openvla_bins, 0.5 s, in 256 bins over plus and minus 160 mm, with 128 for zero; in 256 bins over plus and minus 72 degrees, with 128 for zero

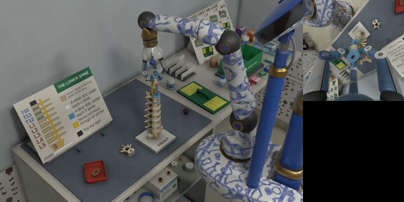R 18 -106 1650, 14 83 55, -87 -16 47, 29, tips 0 -22 146, 20 11 146, -19 11 147. Base. Camera 2102, -1 -79 -61

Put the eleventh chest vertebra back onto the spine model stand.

127 136 135 129 126 129 24 128 128 128 128 128 128 128 128 128 128 128 128
